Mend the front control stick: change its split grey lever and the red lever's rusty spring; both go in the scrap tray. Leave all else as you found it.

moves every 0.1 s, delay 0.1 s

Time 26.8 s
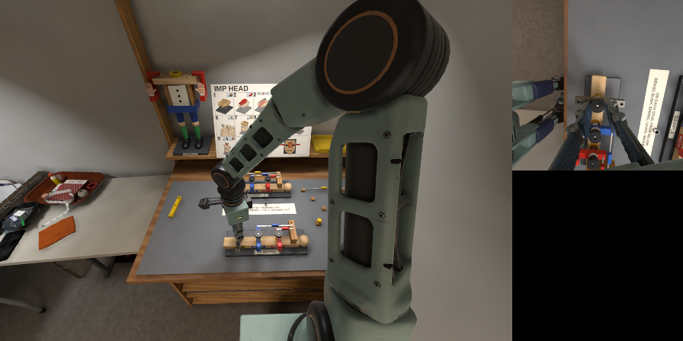C542 R480650338500600501445499583026e528513305

R502501501499442500500
R502501501499441500500
R502501501499445500510
R501501501499466499506
R501501500
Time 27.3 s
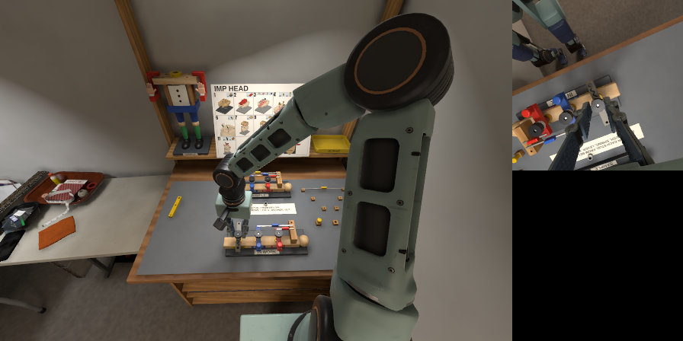C542 R481650338500600500400500503033e538518312

R499500499500498500500
R500499499500504500500
R500496500500525500500
R500493500500547500500
R500494499500557500500
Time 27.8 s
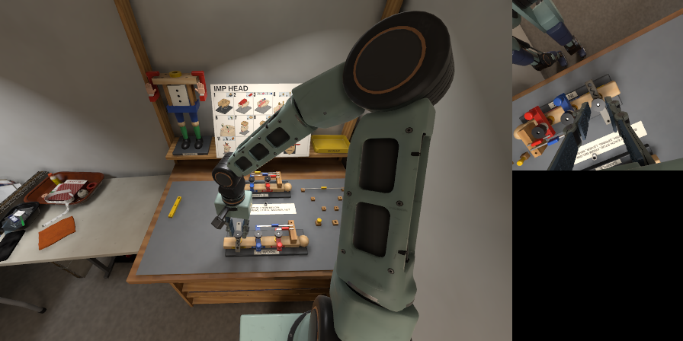C542 R481649338500600500407500537033e535516309

R500497500500560500500
R500500500500559499500
R499500500500559499500
R500500500501559499500
R500500501501560499500
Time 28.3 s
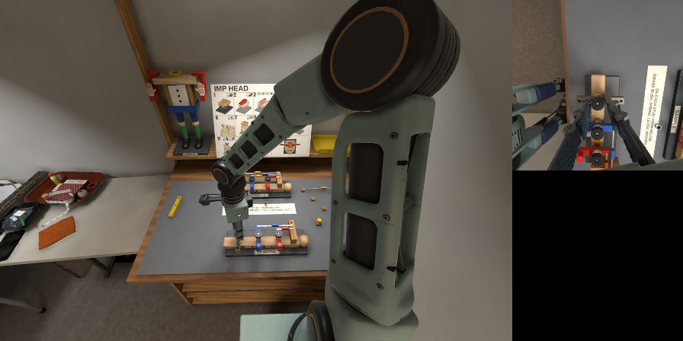C542 R481648338500600500493500600033e525511302

R500500500500558500500
R500499500500559500500
R500500500500559500500
R499500500501559499500
R500500500500558499500
